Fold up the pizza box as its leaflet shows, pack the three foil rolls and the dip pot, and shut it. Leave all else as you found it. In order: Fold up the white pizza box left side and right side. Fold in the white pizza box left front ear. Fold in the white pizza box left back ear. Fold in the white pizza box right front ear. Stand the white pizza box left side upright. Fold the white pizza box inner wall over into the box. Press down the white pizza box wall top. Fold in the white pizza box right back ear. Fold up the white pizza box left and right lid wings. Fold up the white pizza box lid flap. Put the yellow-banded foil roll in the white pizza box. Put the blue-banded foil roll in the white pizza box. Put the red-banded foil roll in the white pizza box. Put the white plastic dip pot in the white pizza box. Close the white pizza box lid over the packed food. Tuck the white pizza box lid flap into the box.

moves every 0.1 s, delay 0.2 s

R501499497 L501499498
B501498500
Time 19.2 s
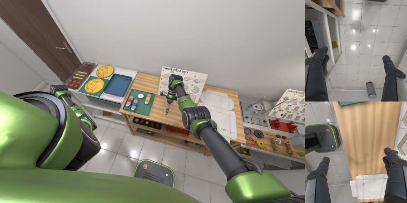C557 R532696368500600500532500595126t500425646i512574647m488574647e546615302 L343697347500600500468500405126t500575645i512426647m488426647e410637301

B503492501
B505484501
L503497499 B508476502
B510469502
B513462503
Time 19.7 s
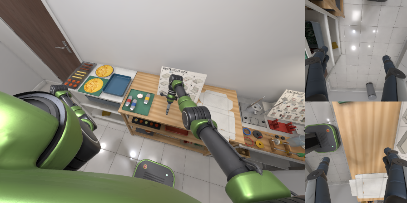C557 R533696368501600500532500595126t500425646i512574647m488574647e547615301 L345697346501600500468500405126t500575645i512426647m488426647e411637301

B515456503
B517450504
B518445504
R500498498 B520441505
B521438505
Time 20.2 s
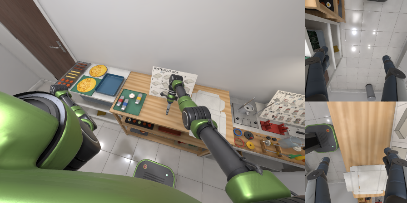C557 R532697368500600500532500595126t500425646i512574647m488574647e544615302 L344697347500600500468500405126t500575645i512426647m488426647e407637301

B522435505
B522433505
B523433505
B523434505
B522435505
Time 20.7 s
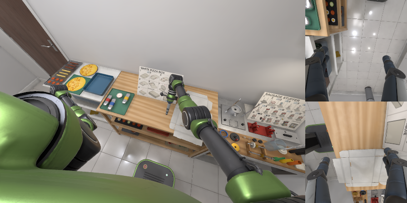C557 R532696368500600500532500595126t500425646i512574647m488574647e543615302 L344696347500600500468500405126t500575645i512426647m488426647e406637301

B521436505
B520439505
B519444505
B518449504
B516454503
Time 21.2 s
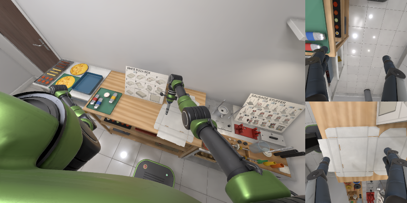C557 R531696368500600500532500595126t500425646i512574647m488574647e542615302 L343696346500600500468500405126t500575645i512426647m488426647e406637301

B513460503
B511466503
B509473502
B507481501
B504489501
